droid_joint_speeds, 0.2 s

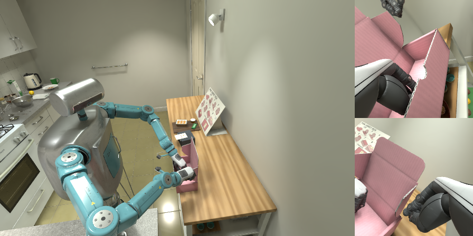R joints 82 59 -95 110 41 -26 64, 540 -175 152, 20 37 -91, 91 28 31, 0, tips 11 45 119, 23 43 123, 2 51 125. L joints 76 20 -104 84 41 -29 49, 519 -24 15, 8 -14 -99, -70 70 -15, 0, tips 15 -46 118, 24 -52 126, 4 -44 122. Torso joints 361. Base. Camera 454 -798 911, 7 85 -52, 99 -12 -6

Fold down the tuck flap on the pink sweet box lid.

[0.40, -0.08, 0.20, 0.26, 0.22, -0.87, 0.25, 0.85, -0.007, -0.116, 0.025, 0.007, 0.108, 0.018, -0.004, 0.080, 0.016, 0.00, -0.01, 0.00, -0.01, 0.00, 0.00, 0.00, 1.00, 0.000, 0.000, 0.000, 0.000, 0.000, 0.000, 0.000, 0.000, 0.000, 0.001, 0.000, 0.000, 0.00]
